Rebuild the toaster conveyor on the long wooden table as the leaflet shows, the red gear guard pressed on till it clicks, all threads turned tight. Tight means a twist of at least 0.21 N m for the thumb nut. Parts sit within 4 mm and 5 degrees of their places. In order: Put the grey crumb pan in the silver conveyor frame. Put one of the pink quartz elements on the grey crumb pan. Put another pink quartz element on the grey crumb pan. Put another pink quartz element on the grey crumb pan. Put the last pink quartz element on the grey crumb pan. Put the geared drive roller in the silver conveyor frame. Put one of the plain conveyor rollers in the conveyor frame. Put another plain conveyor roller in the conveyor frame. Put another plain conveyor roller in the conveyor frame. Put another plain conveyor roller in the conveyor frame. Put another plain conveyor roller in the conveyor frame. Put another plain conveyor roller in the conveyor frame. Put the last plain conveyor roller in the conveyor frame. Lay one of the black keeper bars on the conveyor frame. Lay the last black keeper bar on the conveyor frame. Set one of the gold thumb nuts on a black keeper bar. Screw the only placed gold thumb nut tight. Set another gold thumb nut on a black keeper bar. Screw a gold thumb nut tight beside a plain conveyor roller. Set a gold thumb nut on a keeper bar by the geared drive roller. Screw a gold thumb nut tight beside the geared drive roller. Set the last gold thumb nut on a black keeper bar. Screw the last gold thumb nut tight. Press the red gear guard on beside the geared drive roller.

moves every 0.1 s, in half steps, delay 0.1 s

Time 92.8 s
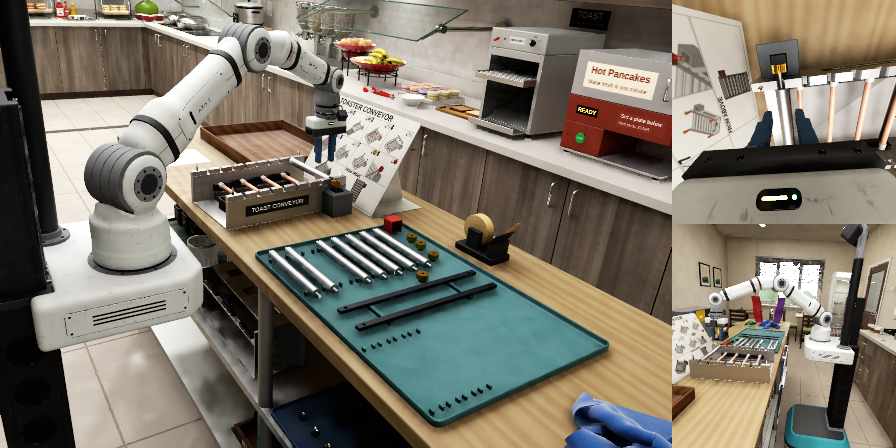C522 R503615652500600500417500444032e458529575

R564518406
R565524409498502499500
R565530409
R563532408
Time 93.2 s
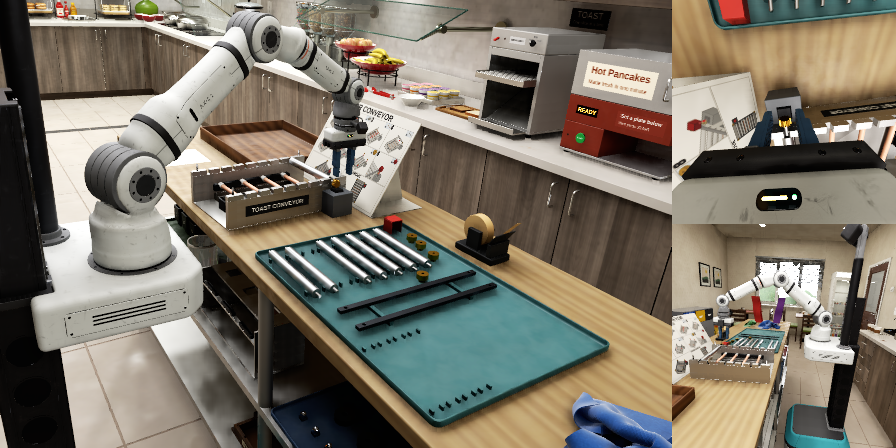C522 R516619633500600501416500446032e464523566

R563532408
R562534410
R562534410
R561532413
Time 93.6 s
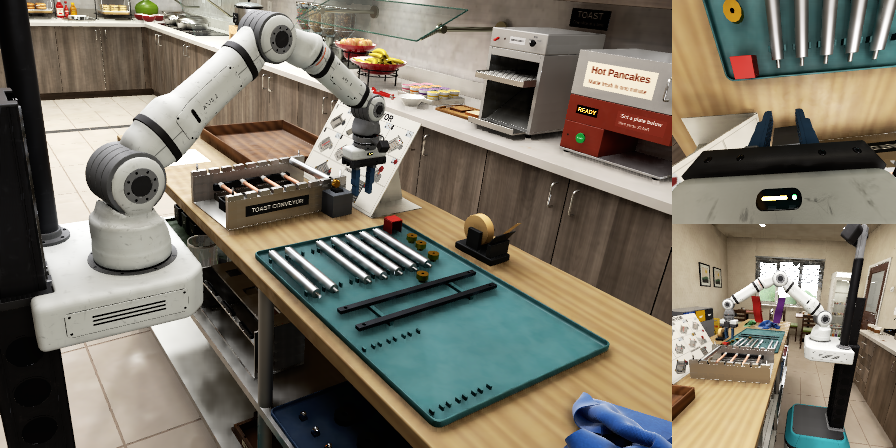C522 R529625615500600500416500446032e471522558

R554528419
R543522438500500500500
R530516458
R514508478
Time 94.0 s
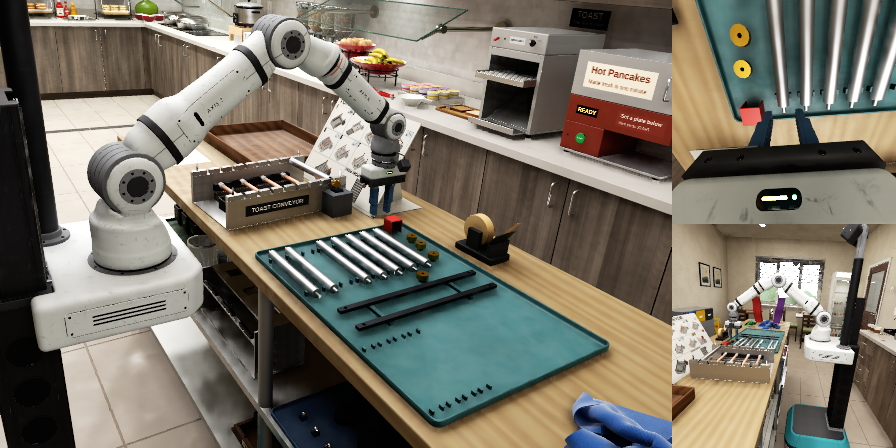C522 R541631599500600500416500446032e478523551

hold
hold
hold
hold
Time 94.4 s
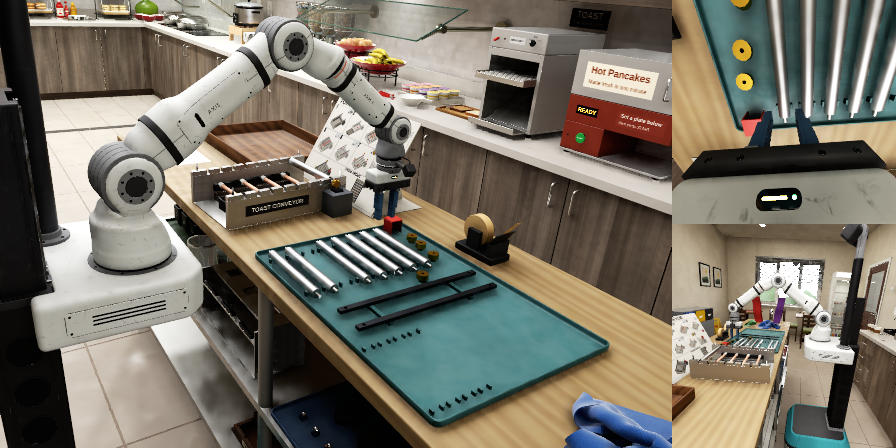C522 R542632597500600500416500446032e480524550

R513506482
R527516459
R540530435
R544538427
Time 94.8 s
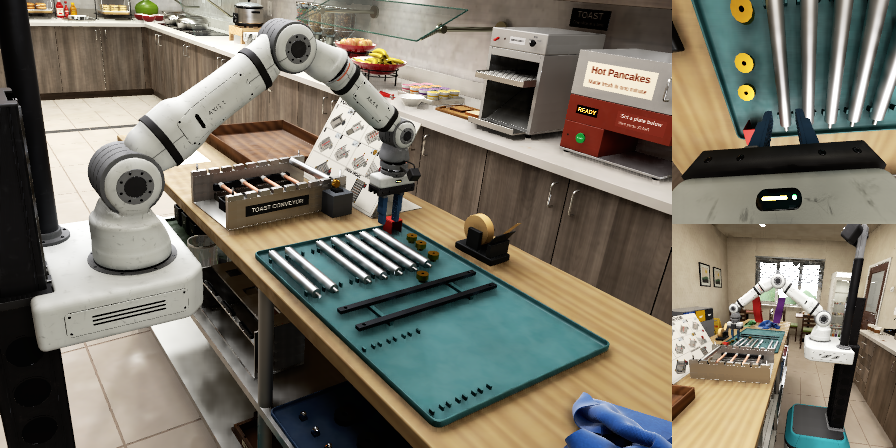C522 R546635592500600500416500446032e481524549

R537542438
R525544459
R513546482
R502542495
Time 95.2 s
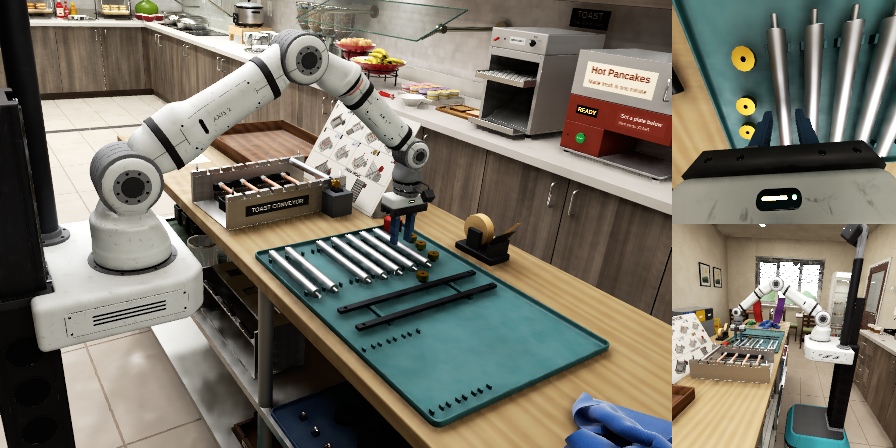C522 R553644581500600500416500446032e489530544

R501526498
hold
R500500500
R499500502500500500468
hold
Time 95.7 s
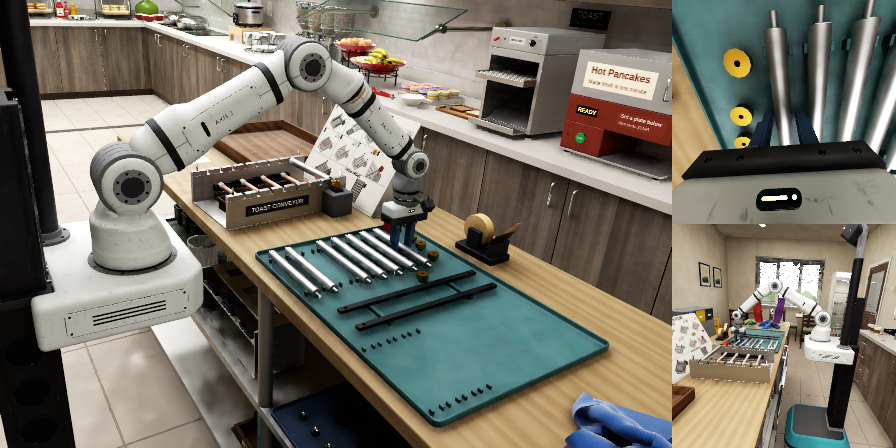C522 R553648581500600500416500446032e490532544

hold
hold
hold
hold
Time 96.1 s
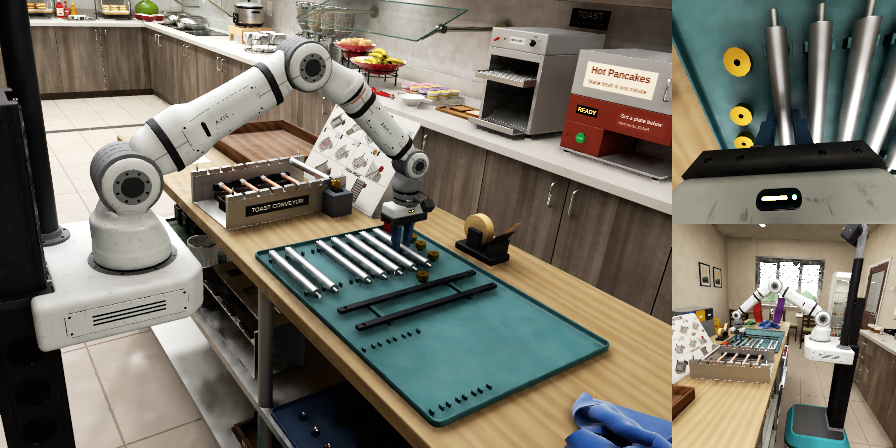C522 R553648581500600500416500446022e490532544

R499474497
R497448501
R490420508
R478410521
R459412537500498500500
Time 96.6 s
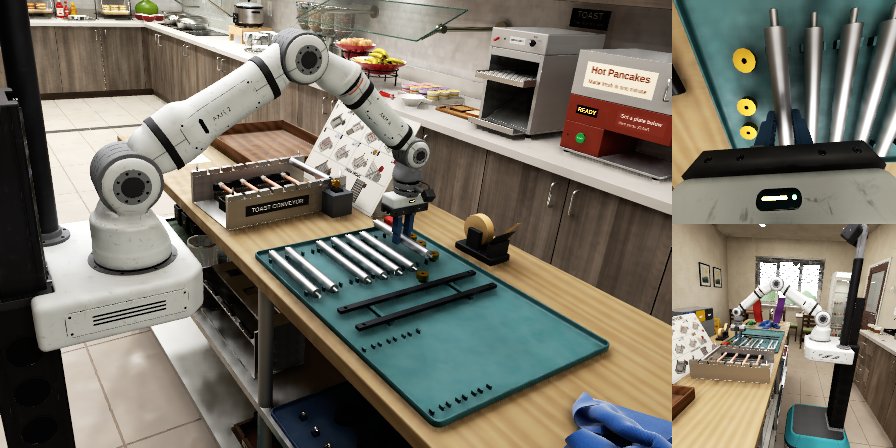C522 R552637582500600500416500446022e485524543

R444424552500496500500
R430438563500494500500
R428448568499494502500
R426456572499496502500
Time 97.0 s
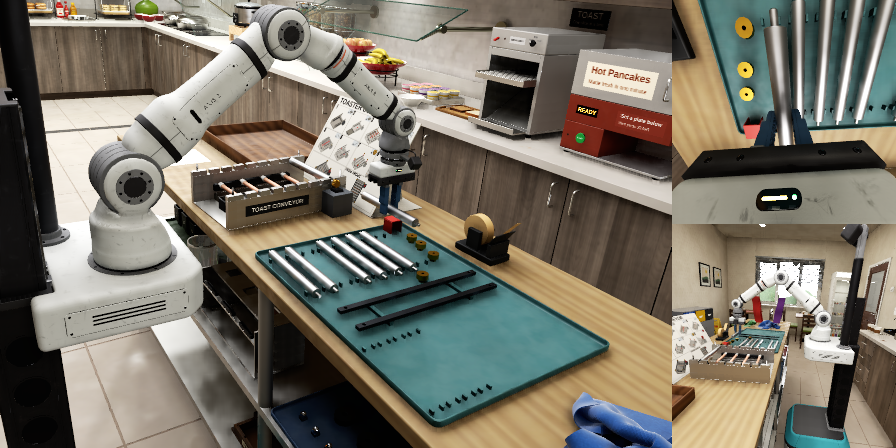C522 R540623592500600500417500444022e474515546

R427464575500496500500
R425472578
R426478581502498501500
R429484584501498503500
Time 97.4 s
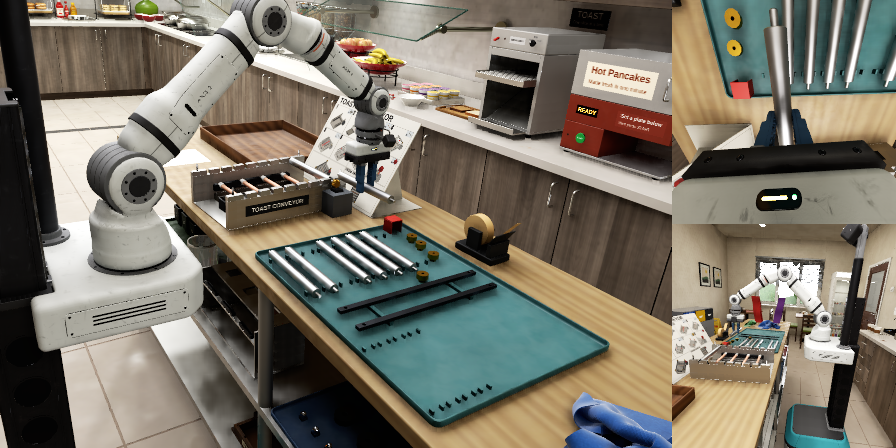C522 R527617605500600500419500442022e467512551

R432490588
R434496589
R434500589
R434502589
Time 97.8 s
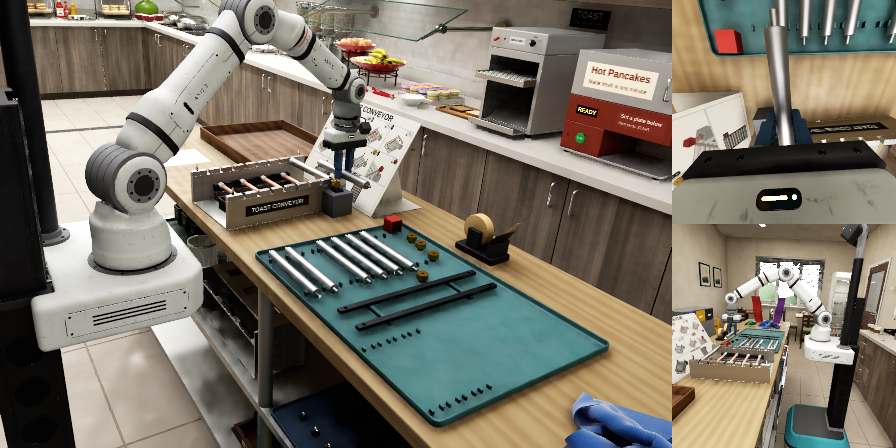C522 R513615622499600500419499441022e461513559

R434502589
R439502587
R443502578
R458502560
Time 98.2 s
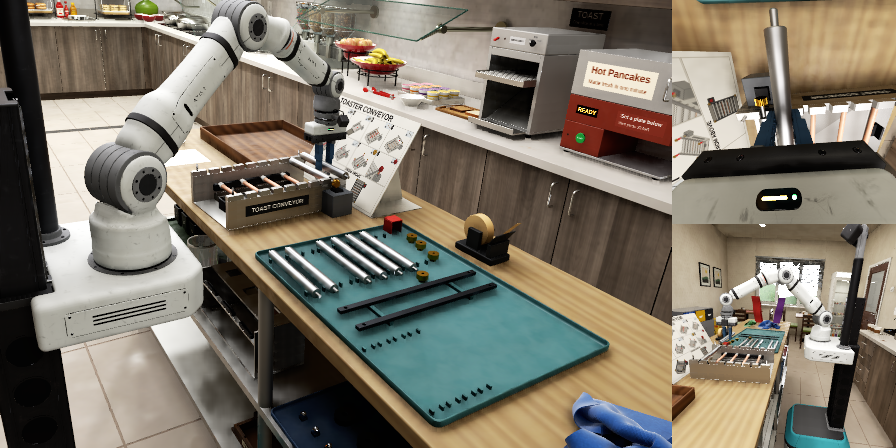C522 R499615640499600500419499441022e455518568

R469500541
R485498519
R495498506
hold
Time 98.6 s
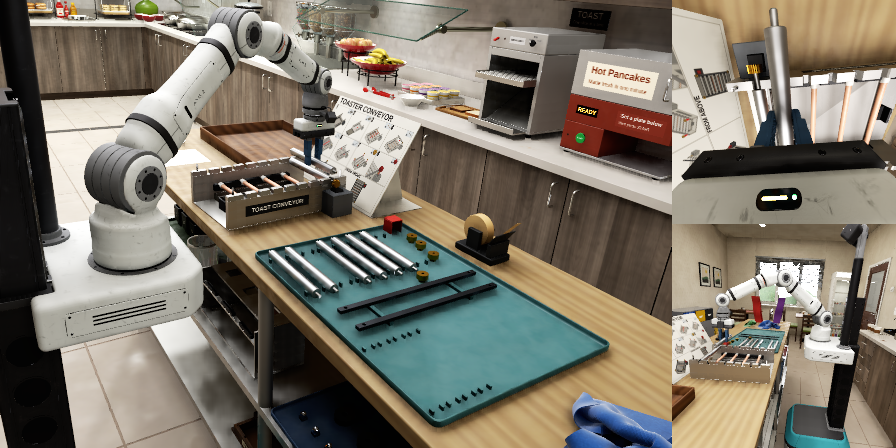C522 R493616649499600500419499441022e452522573

hold
hold
R486500516
R473504536
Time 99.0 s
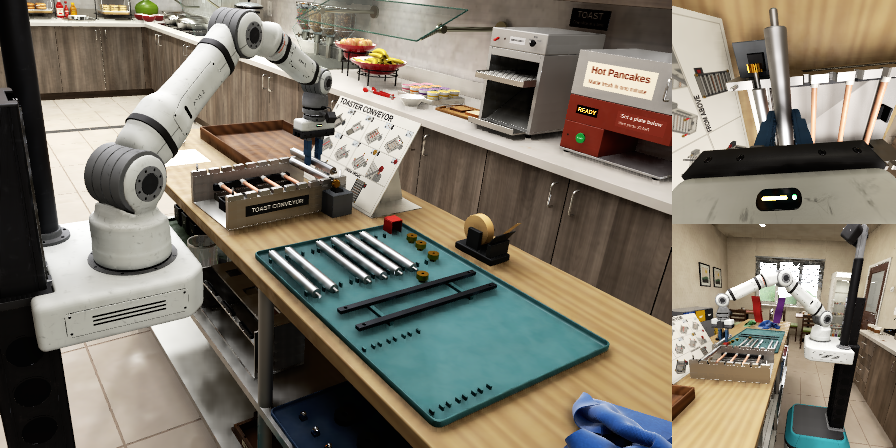C522 R492616650499600500419499441022e452522574

R457512557
R452518564
R461530553
R476542533
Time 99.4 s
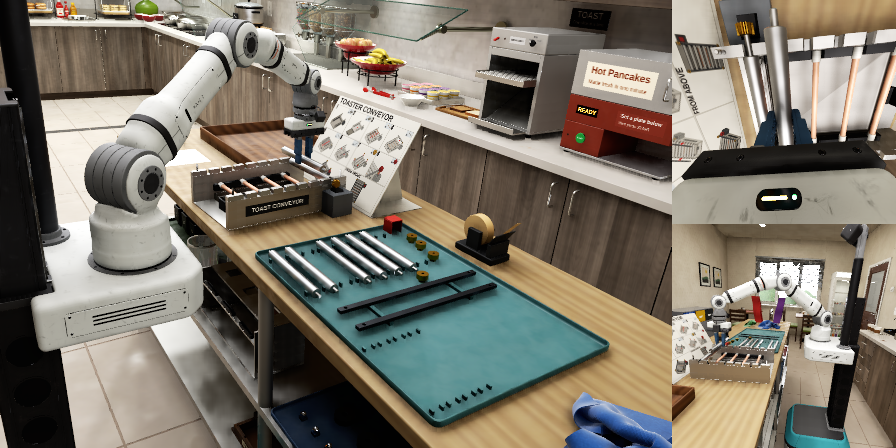C522 R483619661499600500419499441022e449530581

R490544513
R497538503
R500528500
R500524500
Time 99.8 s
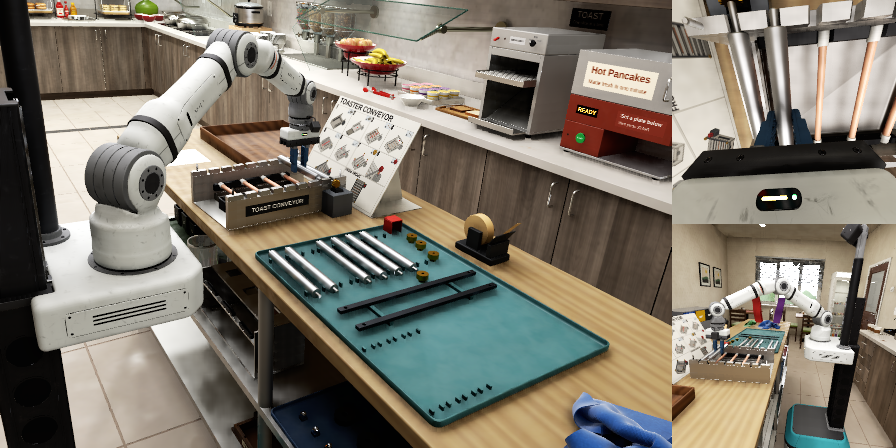C522 R482627663499600500419499441022e449534583

R500514500
hold
hold
R501500498500500500510
hold
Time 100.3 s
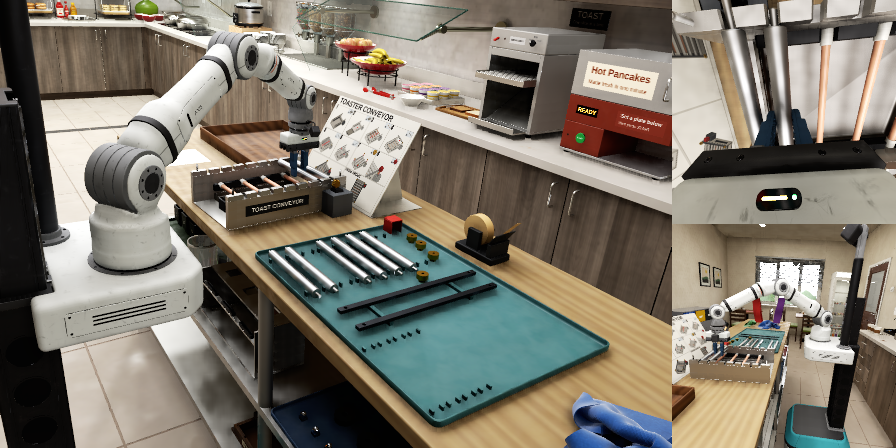C522 R482629663499600500419499441022e449535584

hold
R500500500
hold
hold
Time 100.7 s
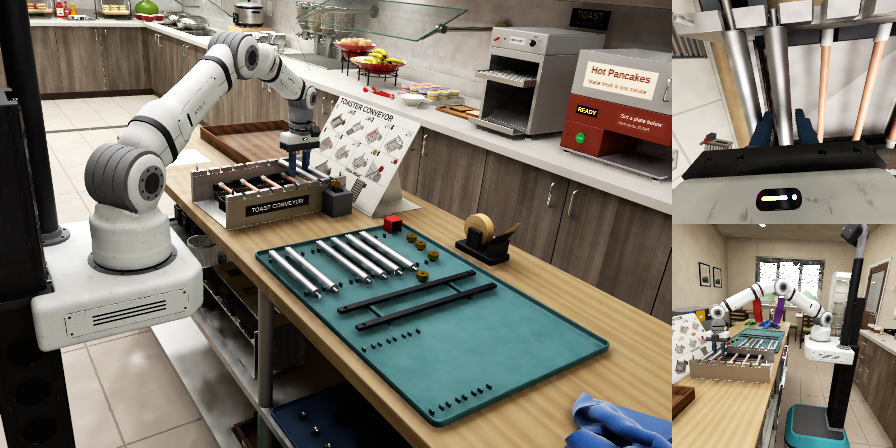C522 R482629663499600500419499441032e449535584

hold
hold
hold
hold
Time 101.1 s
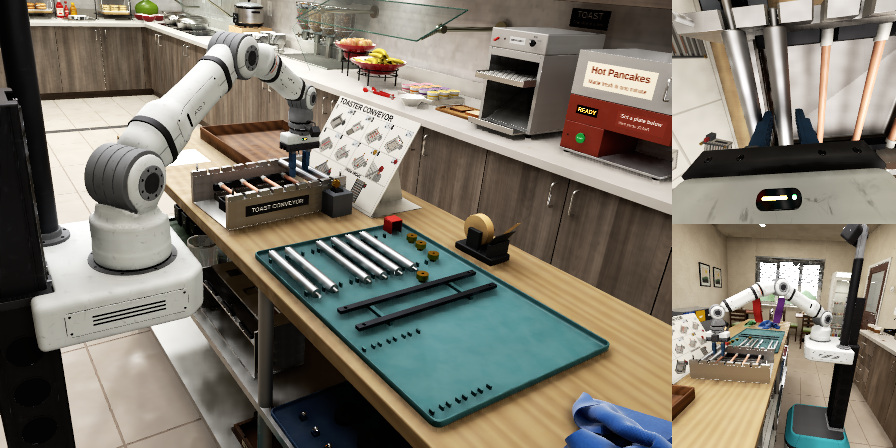C522 R482629663499600500419499441032e449535584

hold
hold
R500474500
R502448496
R514428478501502498500
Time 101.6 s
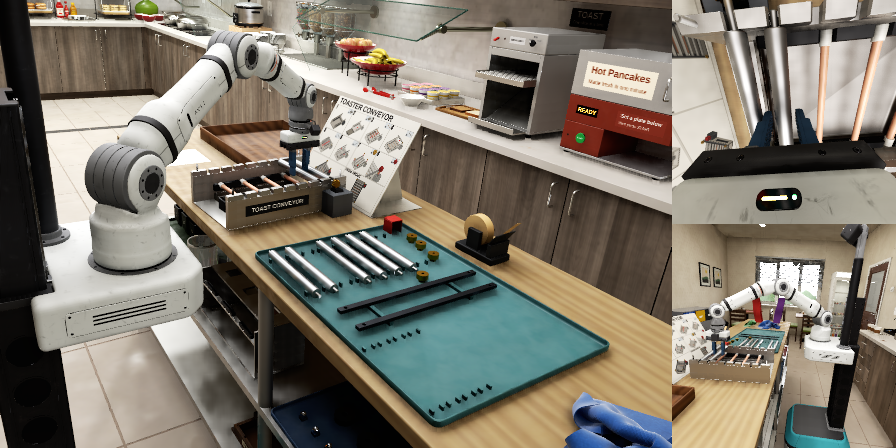C522 R482627663499600500419499441032e449535584

R530430452
R549450430500504500500
R558476414500506500500
R564498406500506500500
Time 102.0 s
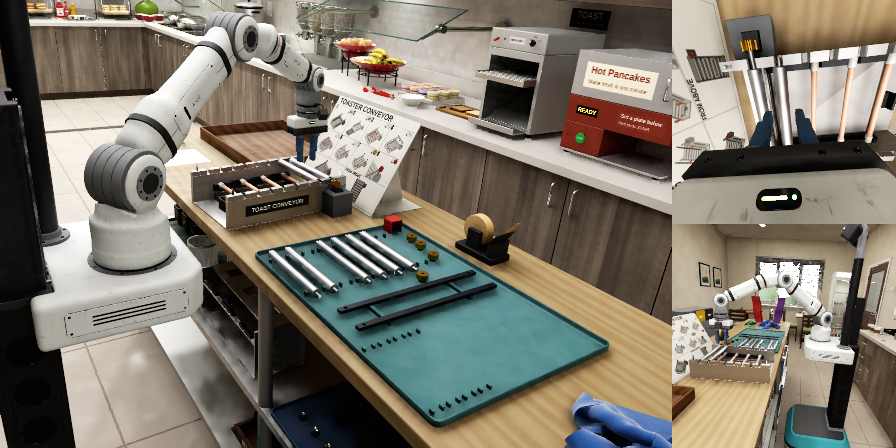C522 R489615653500600501418500443032e450524576

R565506404498504499500
R565514404498504499500
R562520405
R563526408500502500500
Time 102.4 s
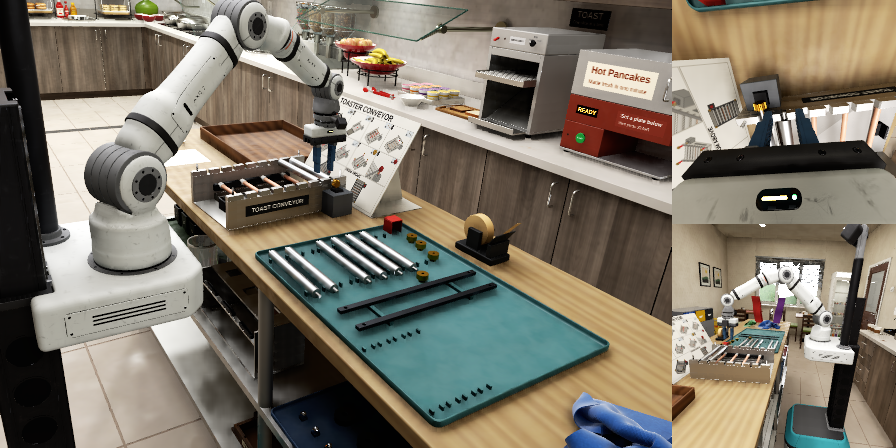C522 R504617632500600500416500446032e457516564

R561528407
R562532410
R561532409
R561534409
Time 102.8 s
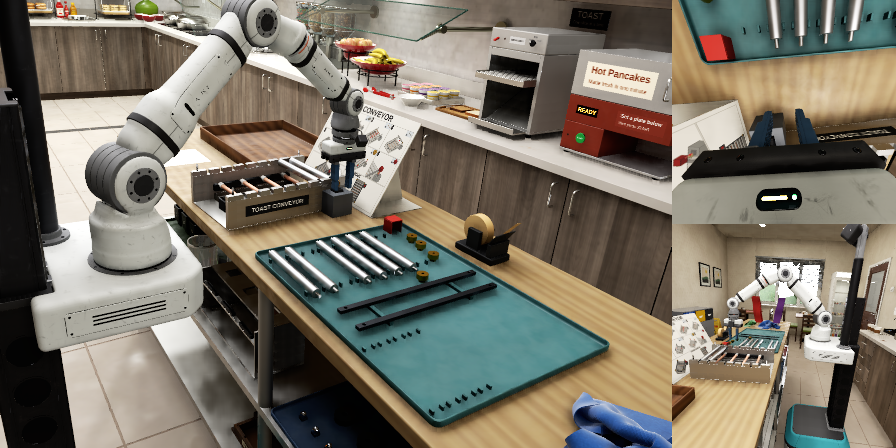C522 R516623616500600501416500446032e463514558

R561534409
R559532412
R554530419
R543522438
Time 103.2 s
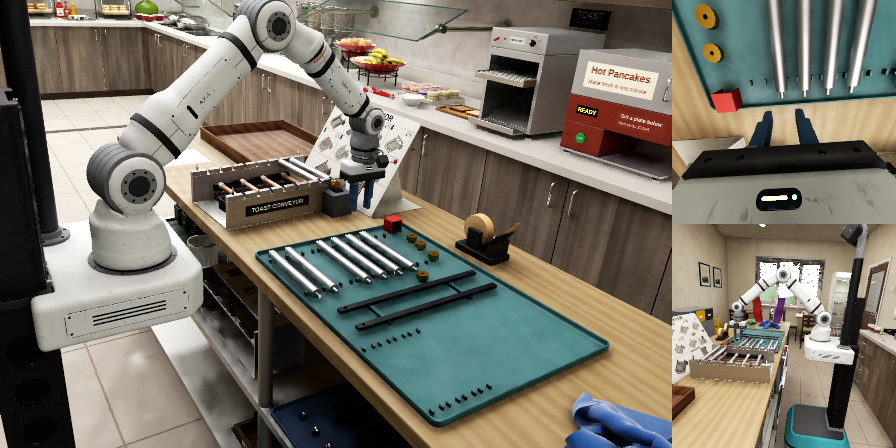C522 R528630598500600501416500446032e470515551

R528516458
R513508480
hold
R501500498
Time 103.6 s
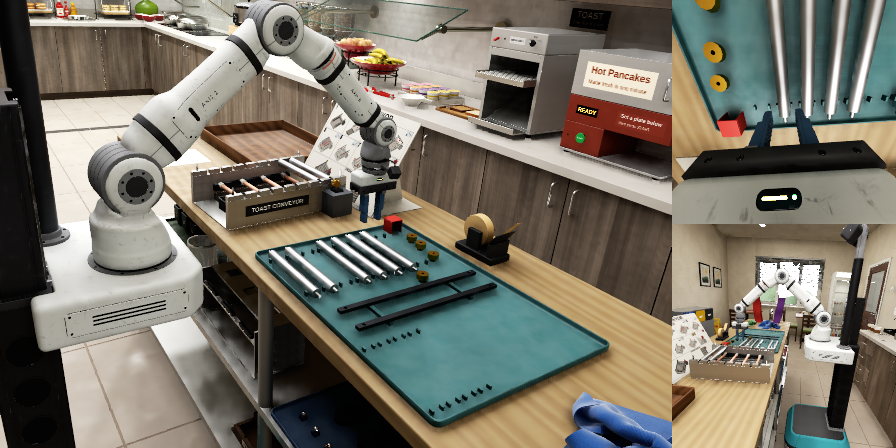C522 R533633591500600501416500446032e475516547

hold
hold
R513506480
R527514459
R540528435
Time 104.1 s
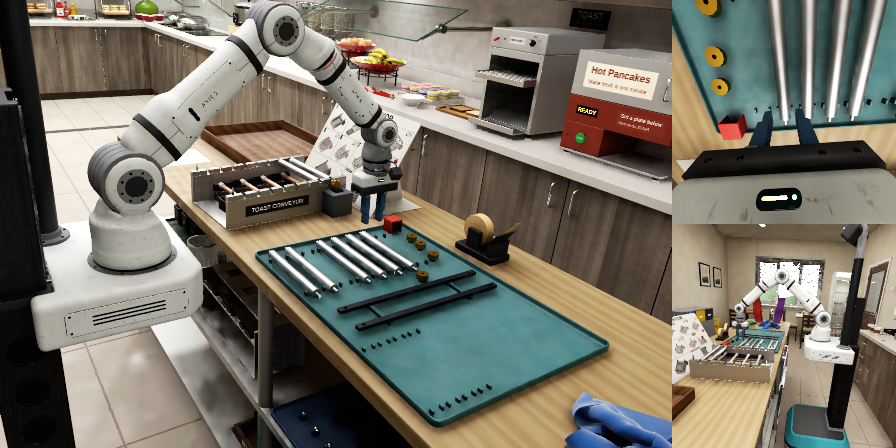C522 R536634587500600500416500446032e477517545

R544536427
R536544439
R524546460
R513546482
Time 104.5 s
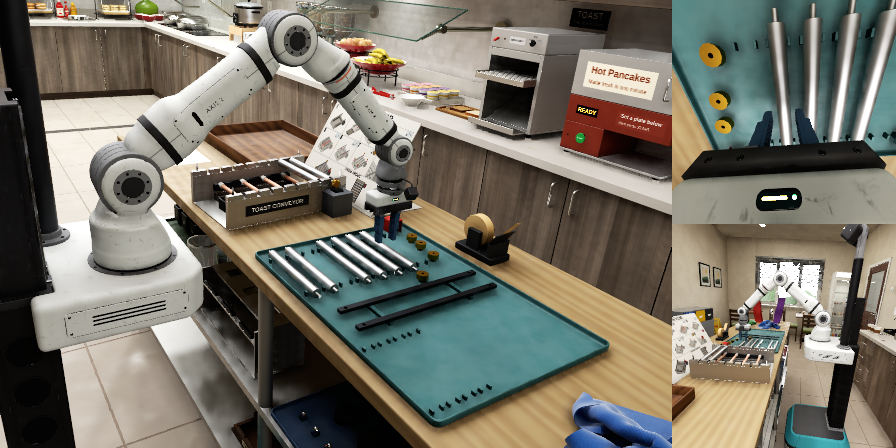C522 R543642575500600501416500446032e483521541

R505540494
R501526498
hold
hold
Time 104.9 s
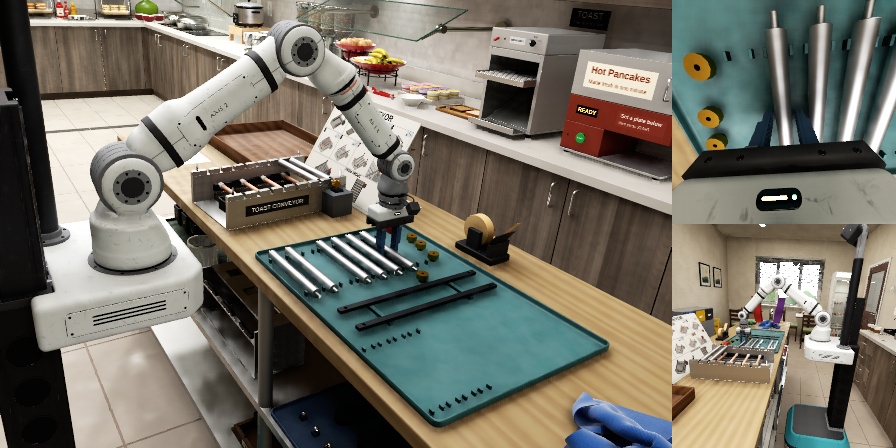C522 R544648575500600500416500446032e486525542

hold
R500500500500500500468
hold
hold
hold
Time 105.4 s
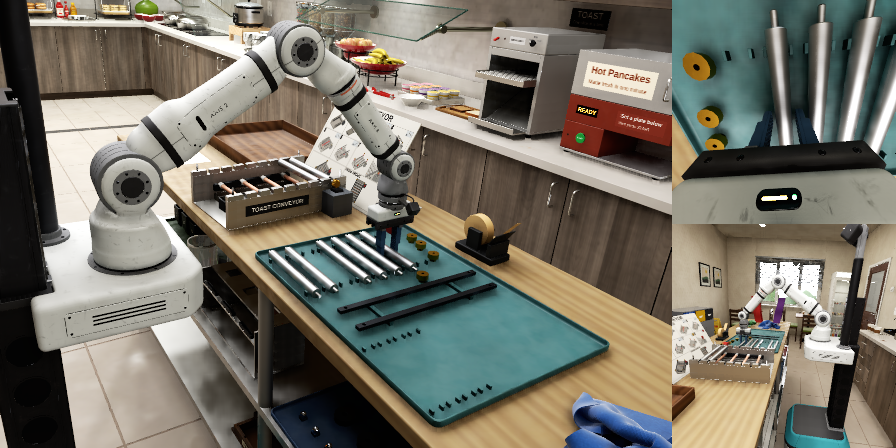C522 R544648575500600500416500446029e486525542

R500498500
hold
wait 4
R500496500
hold
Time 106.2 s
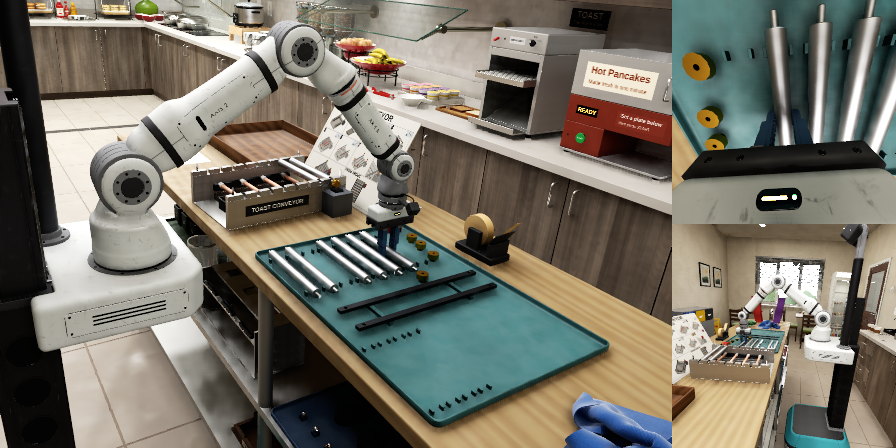C522 R544648575500600500416500446022e486525542

hold
hold
R500472500
R497442503
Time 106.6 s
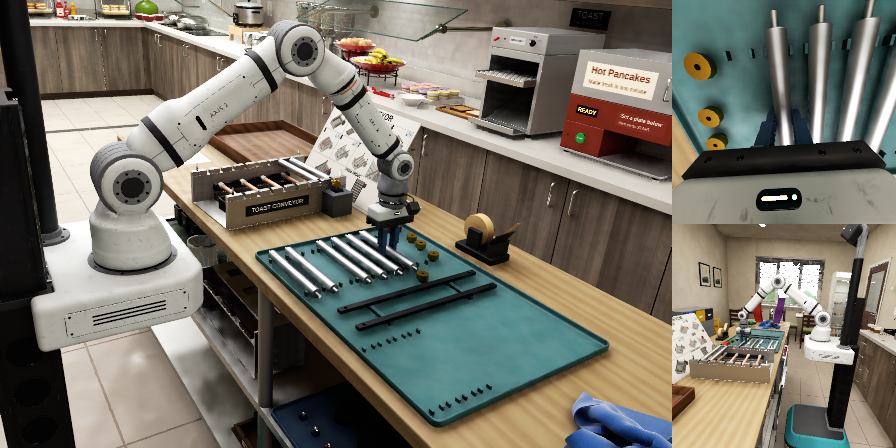C522 R544648575500600500416500446022e486525542

R485412513
R468402527
R450408548500496500500
R435422563
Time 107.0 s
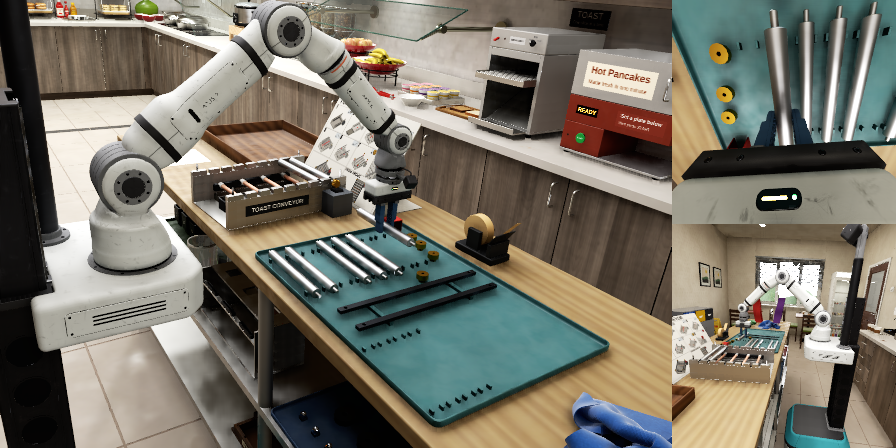C522 R539628580501600501416501445022e476513541

R426438572499494502500
R422448577499494502500
R422458581
R420466585500496500500
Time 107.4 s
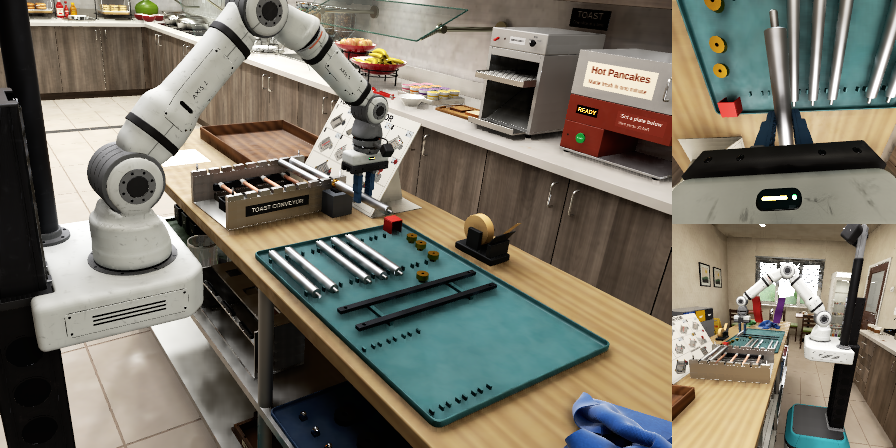C522 R525619593500600500418500443022e467508544

R422476590
R423484593
R426492596
R428496597502498501500
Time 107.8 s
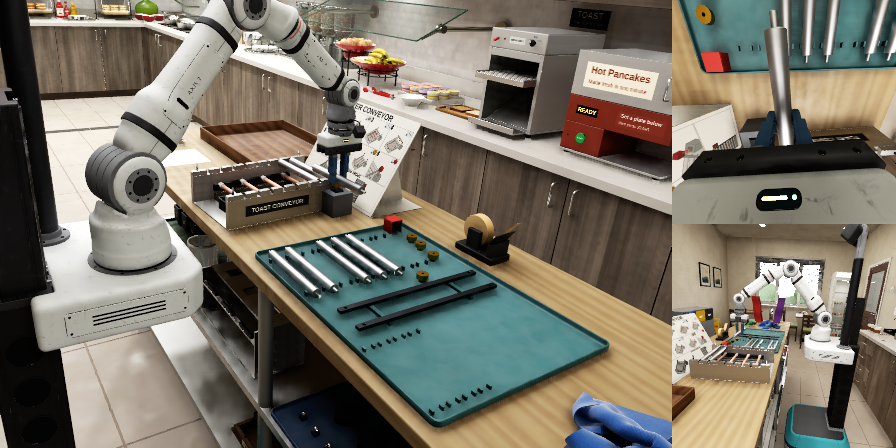C522 R509614610500600500419500442022e458506551

R427500599
R430502598
R431504594
R437502588
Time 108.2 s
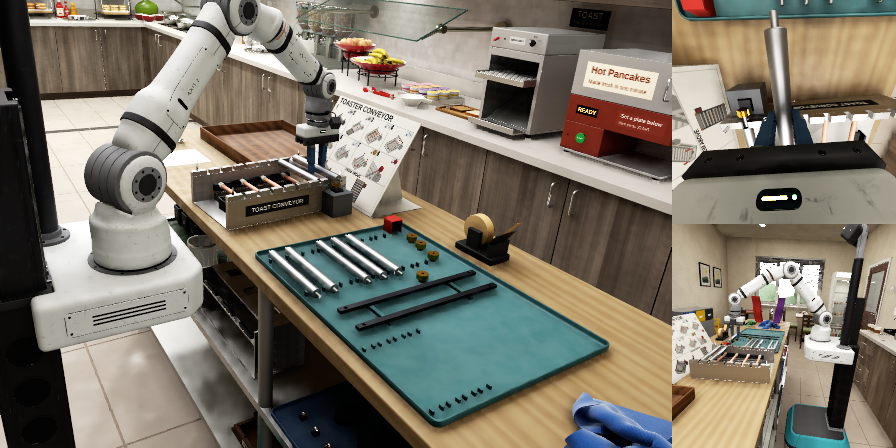C522 R495614630500600500419500441022e452509560

R449500569
R465500548
R485500524
R494500508
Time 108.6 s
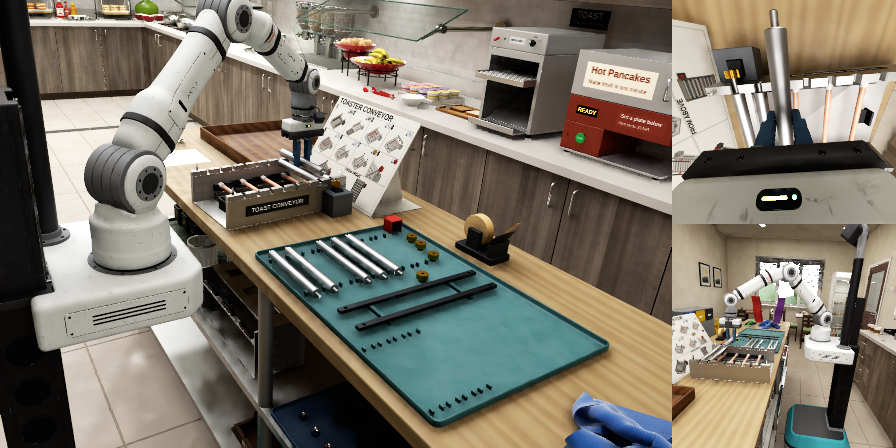C522 R485615643500600500419500441022e448514569

hold
hold
hold
R488500517
R474504534
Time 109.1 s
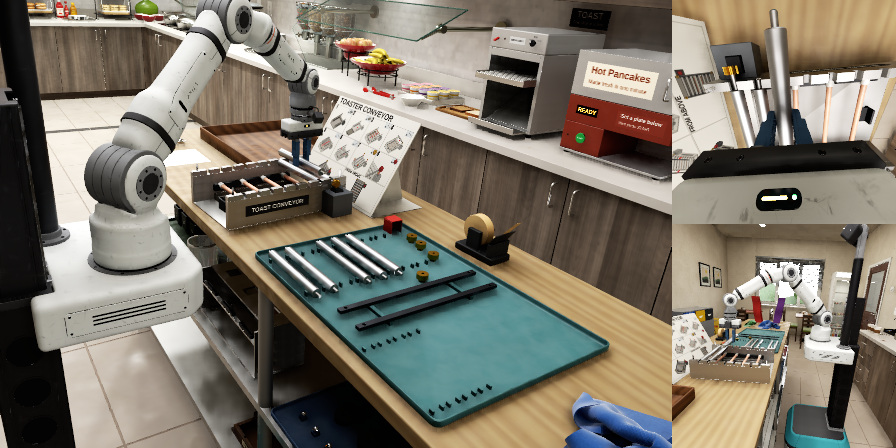C522 R485615643500600500419500441022e448514569

R458512555
R453518565
R461532553
R474542532
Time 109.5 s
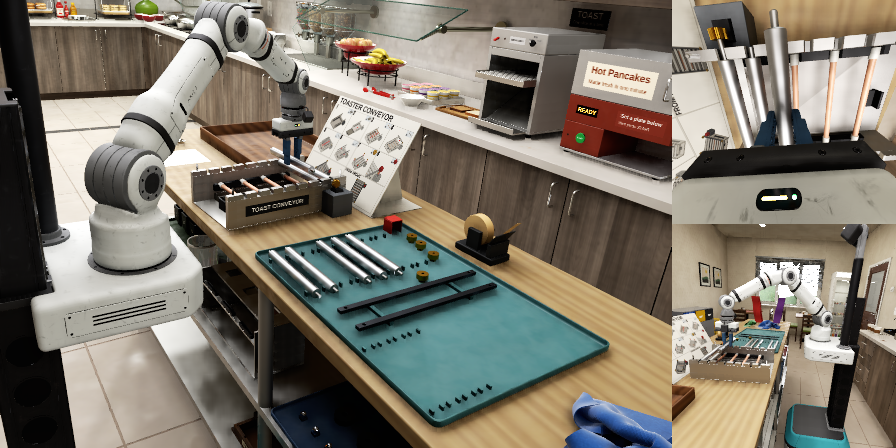C522 R477618654500600500419500441022e445519575

R489544515
R498536505
R500530500
R501522498
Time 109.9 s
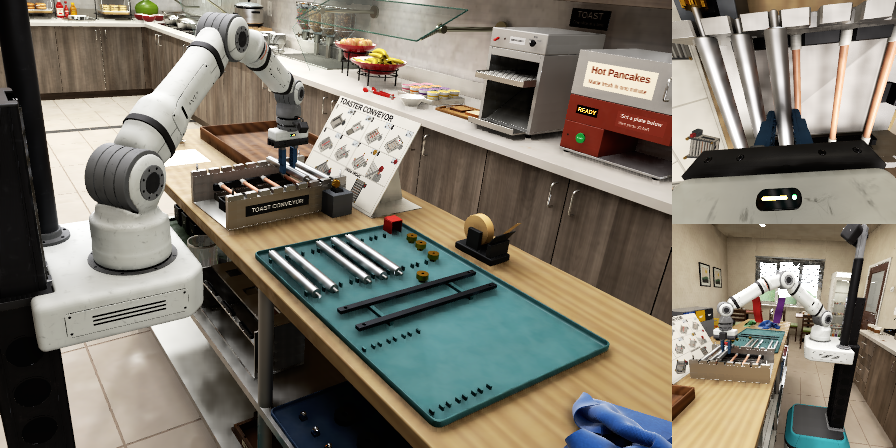C522 R474626657500600500419500441022e444525580

R501512498
hold
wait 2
R498500499500500500510
hold
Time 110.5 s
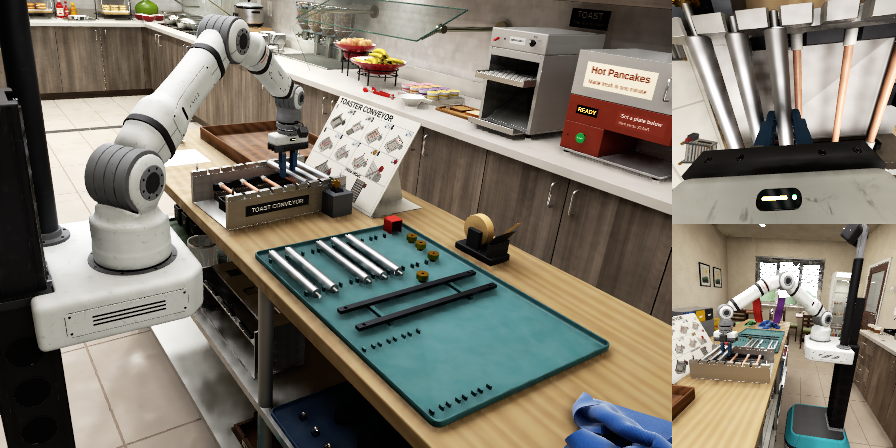C522 R475629657500600500419500441022e445526580

hold
hold
hold
hold
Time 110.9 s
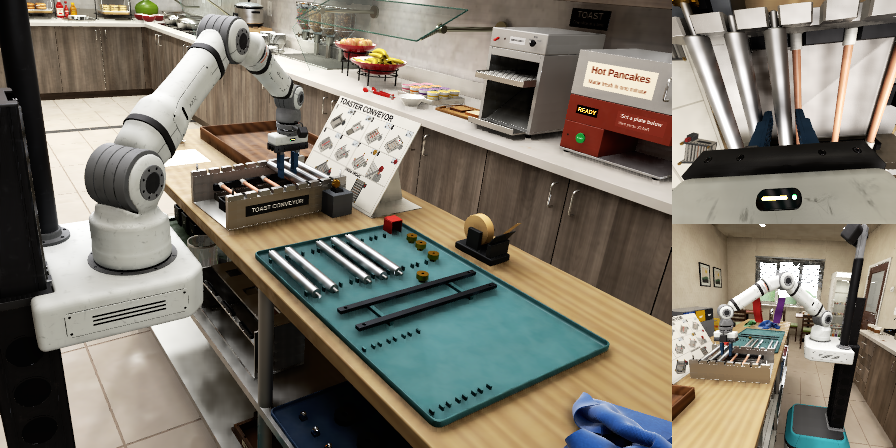C522 R474629657500600500419500441032e445526580

hold
hold
hold
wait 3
R500476500
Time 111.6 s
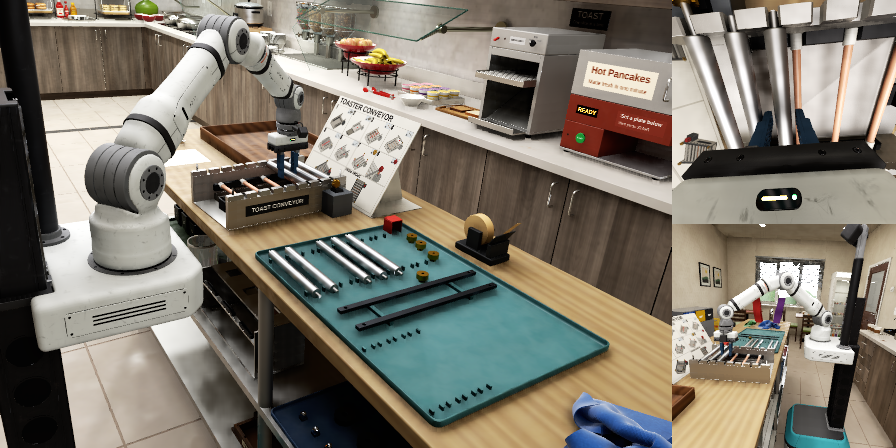C522 R474629657500600500419500441032e445526580

R502450495
R515430476500502500500
R530432452500504500500
R549452430500506500500
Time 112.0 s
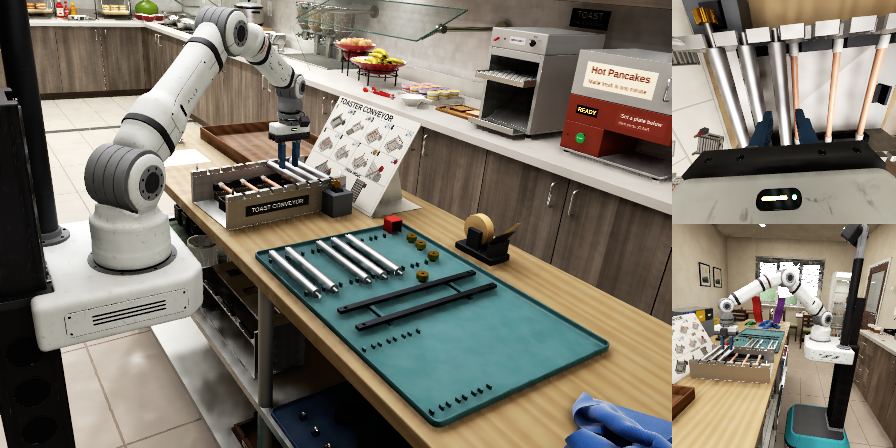C522 R477618652500600500419500442032e445519575

R558478414500506500500
R561498407500506500500
R562508405
R562514405498504499500
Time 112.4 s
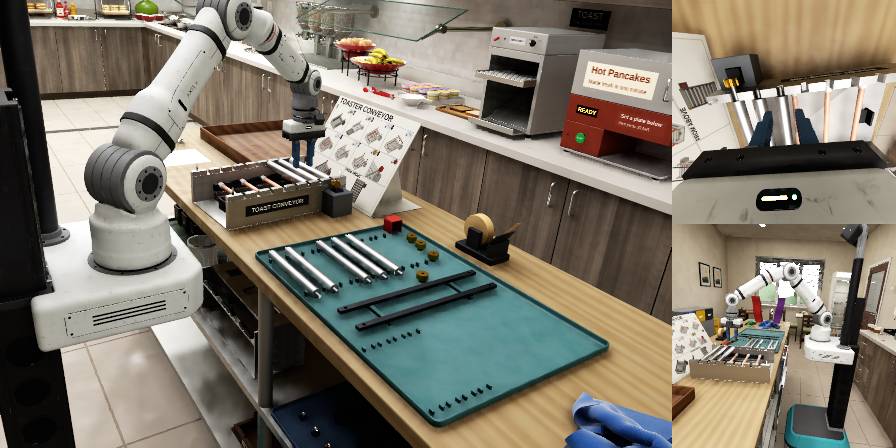C522 R490615635500600501417501445032e449511564

R562520405
R561524409
R559528408
R561532409
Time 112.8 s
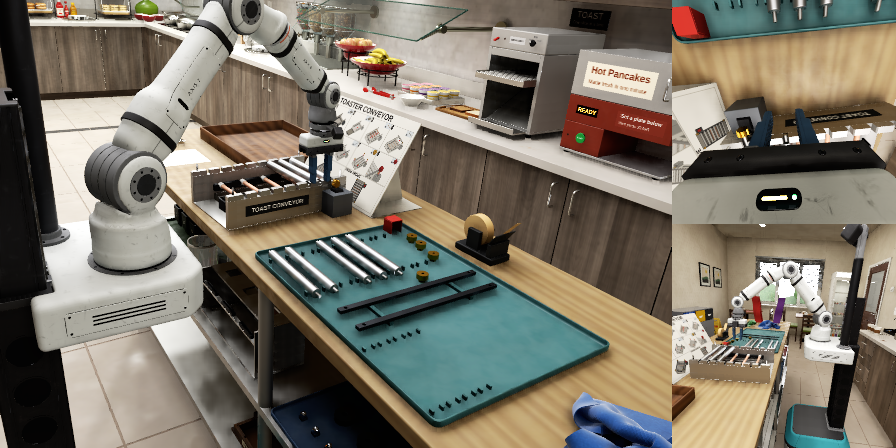C522 R501620619500600500416500446032e454509558

R561534409
R561534409
R558532410
R556530413
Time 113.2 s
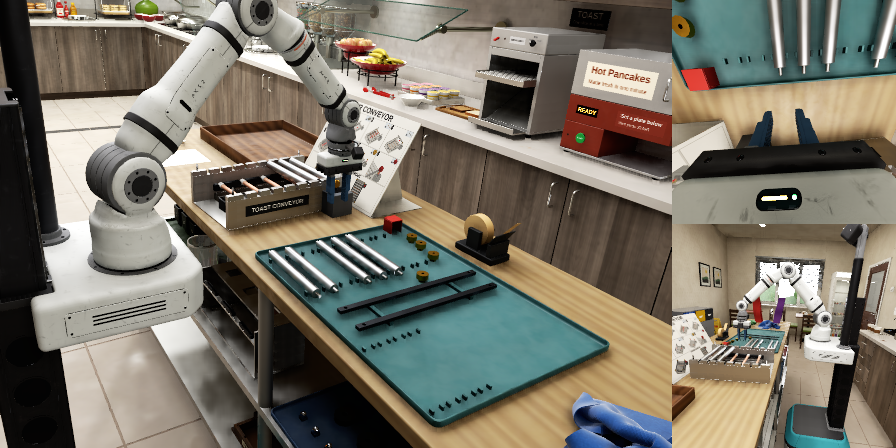C522 R513626601500600500416500446032e461508551

R553530421
R541524437
R528516458
R513506480
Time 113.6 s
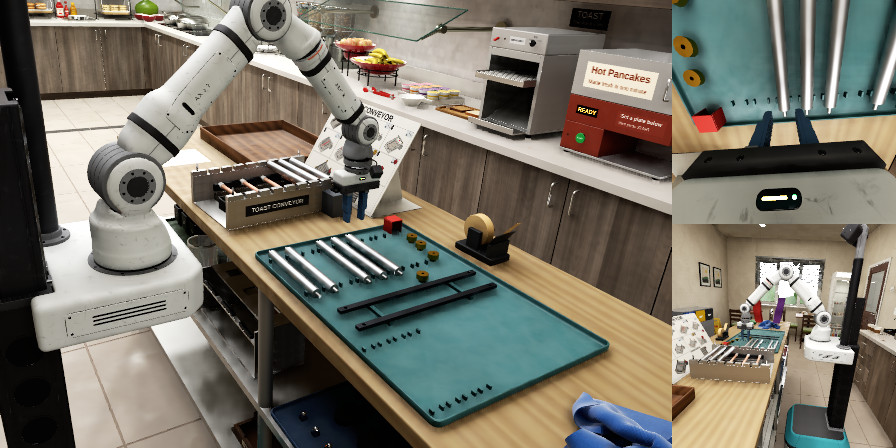C522 R523632586500600500416500446032e469510545

R503502493
hold
hold
hold
R513506480
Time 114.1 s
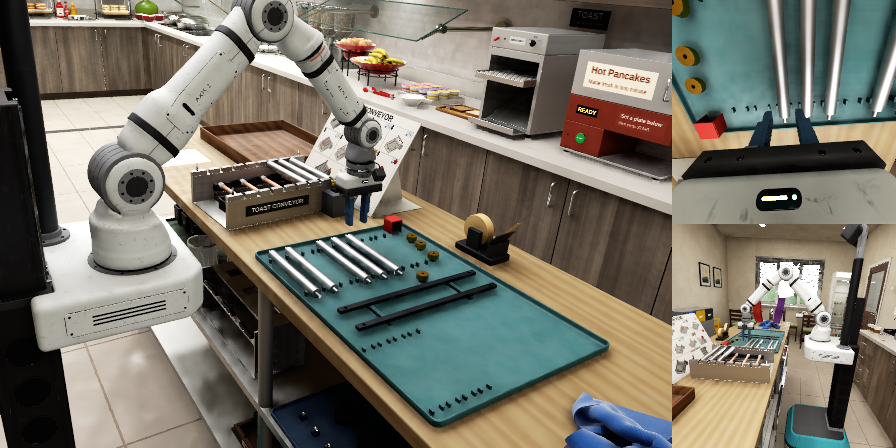C522 R524632585500600500416500446032e470510544

R528516458
R542530436
R545538430
R536542439
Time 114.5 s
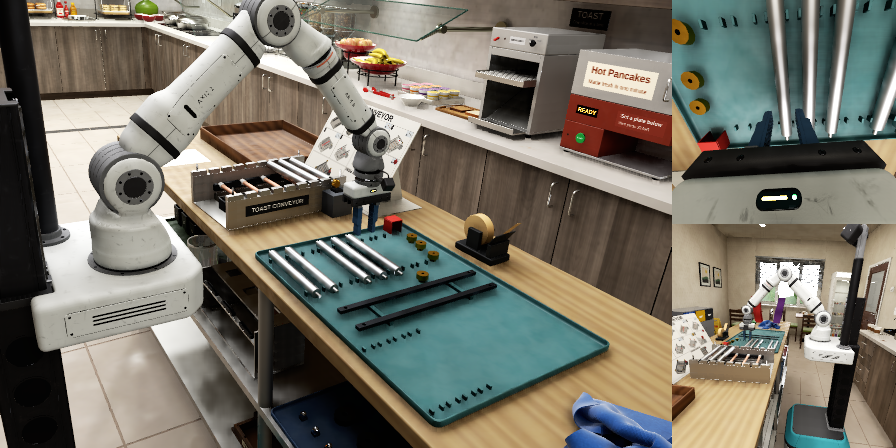C522 R530636576500600500416500446032e474511541

R524544460
R511546481500500500500
R505542494
R501526498
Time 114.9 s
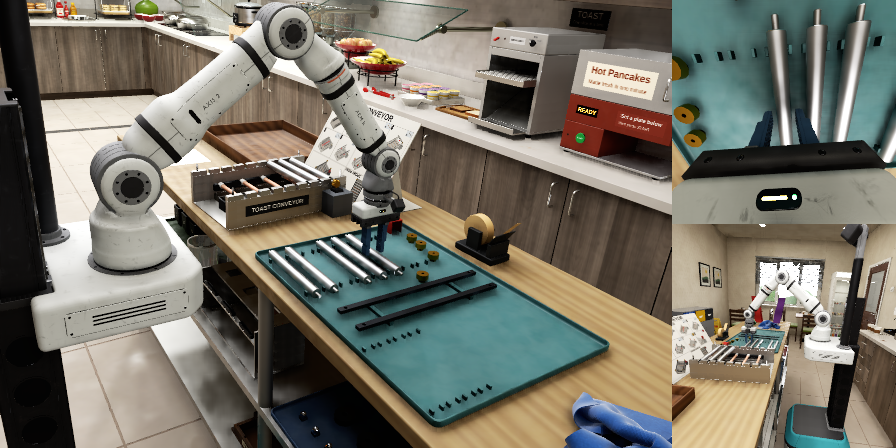C522 R535647569500600500416500446032e482518539

R500510500
hold
hold
R500498500500500500468
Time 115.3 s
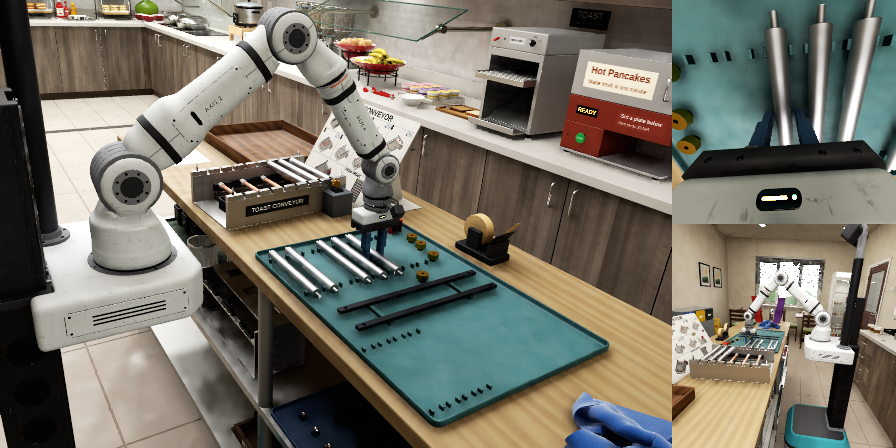C522 R535648569500600500416500446032e482519539

hold
hold
R500500500
hold
